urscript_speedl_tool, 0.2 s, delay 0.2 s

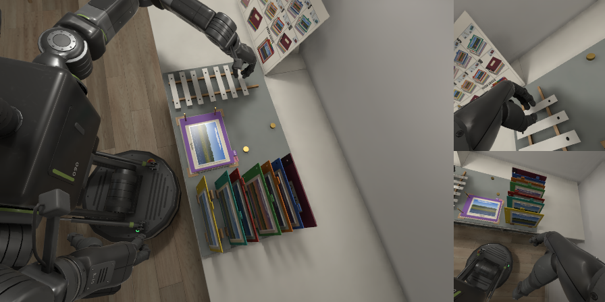R -177 488 -19, -41 88 25, 89 44 -9, 96, tips 15 -12 123, 23 106 124, 6 106 125, -10 40 66, -22 39 60. L 117 716 543, -8 100 -5, -93 -10 -35, 13, tips 15 -33 124, 24 -60 125, 6 -61 125, -10 -41 66, -21 -39 60. Base. Camera 1592, 9 94 32, 100 -9 0

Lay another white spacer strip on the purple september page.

speedl(in_tool([0.000, 0.000, 0.000, 0.00, 0.00, 0.00]), a=5) # right
rq_move(0) # right
set_thumb([0.000, 0.000, 0.000]) # right
set_index([0.000, 0.000, 0.000]) # right
set_middle([0.000, 0.000, 0.000]) # right
set_ring([0.000, 0.000, 0.000]) # right
set_little([0.000, 0.000, 0.000]) # right
speedl(in_tool([-0.038, -0.016, 0.013, 0.11, -0.02, 0.10]), a=5) # left
rq_move(221) # left
set_thumb([0.000, 0.000, 0.000]) # left
set_index([0.000, 0.000, 0.000]) # left
set_middle([0.000, 0.000, 0.000]) # left
set_ring([0.000, 0.000, 0.000]) # left
set_little([0.000, 0.000, 0.000]) # left
set_base([0.000, 0.000, 0.00])
